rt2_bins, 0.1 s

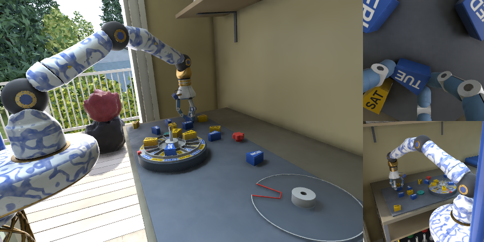R 662 10 41, 0 0 -100, 20 98 0, 32, tips 0 -46 146, 10 7 147, -11 7 146. Base. Camera 44 -768 318, 57 77 -29, 78 -62 -10

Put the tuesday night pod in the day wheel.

0 128 128 128 128 128 128 224 128 128 128 128 128 128 128 128 128 128 128 128
